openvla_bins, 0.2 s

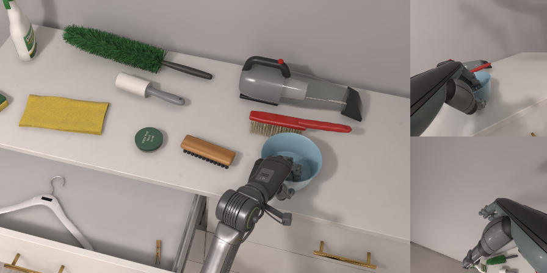R 362 -342 696, -91 -36 20, 41 -68 61, 114, tips 18 -13 147, 25 124 148, 5 125 149, -15 125 145, -33 123 122. L 221 122 1188, 48 31 82, -29 94 -18, 19, tips 18 -38 148, 25 -74 149, 5 -74 149, -15 -74 145, -33 -77 130. Camera 1062, 3 -61 -79

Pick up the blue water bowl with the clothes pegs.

128 128 128 128 128 128 255 128 128 128 128 128 128 128 128 128 128 128 128 128 128 128 128 129 129 128 128 128 25 128 122 126 128 131 127 128 130 127 128 130 128 128 130 128
